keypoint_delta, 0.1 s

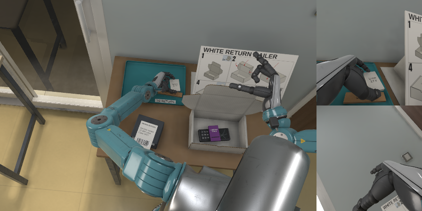R 291 663 454, -77 7 64, 60 -30 75, 72, tips 15 -12 123, 15 105 124, 6 44 75. L 137 1136 682, 77 64 6, 8 0 -100, 39, tips 15 -11 124, 15 -85 125, 6 -45 63. Base. Camera 1997, 5 89 45, 100 -6 0

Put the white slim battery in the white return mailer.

R500500500503499504498502497t500500500i500500500m500500500 L500495475499498512502498481t500490499i501511499m500500500 B500500500
